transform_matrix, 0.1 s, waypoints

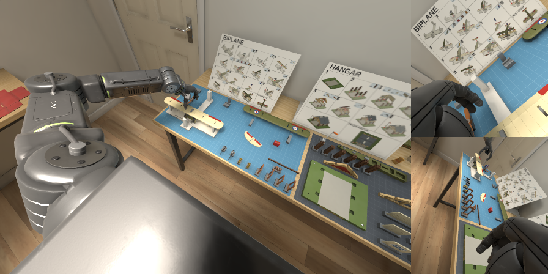R 300 -448 1043, 0 0 -100, 50 86 0, 28, tips 12 12 105, 13 67 105, 5 37 62, -9 34 55, -18 33 50. L 524 383 929, 0 0 -100, -100 -1 0, 68, tips 12 1 105, 20 -80 106, 5 -79 105, -8 -33 55, -18 -32 49. Base. Head 32 56. Camera 112 38 1429, 47 30 -83, 54 -84 0
right matrix: -0.864 0.504 0.000 0.300 0.504 0.864 -0.004 -0.448 -0.002 -0.003 -1.000 1.043; gripper: 0.028; thumb: 0.012 0.012 0.105; index: 0.013 0.067 0.105; middle: 0.005 0.037 0.062; ring: -0.009 0.034 0.055; little: -0.018 0.033 0.050
left matrix: 0.010 -1.000 0.002 0.524 -1.000 -0.010 -0.001 0.383 0.001 -0.002 -1.000 0.929; gripper: 0.068; thumb: 0.012 0.001 0.105; index: 0.020 -0.080 0.106; middle: 0.005 -0.079 0.105; ring: -0.008 -0.033 0.055; little: -0.018 -0.032 0.049
base: 0.000 0.000 0.000
head: 0.566 0.982

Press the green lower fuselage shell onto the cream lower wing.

right matrix: -0.865 0.502 -0.001 0.300 0.502 0.865 0.005 -0.448 0.003 0.004 -1.000 1.044
left matrix: 0.000 -1.000 -0.001 0.524 -1.000 0.000 -0.001 0.383 0.001 0.001 -1.000 0.929; index: 0.020 -0.080 0.105; middle: 0.005 -0.080 0.105; little: -0.018 -0.033 0.049
base: 0.000 -0.001 -0.001
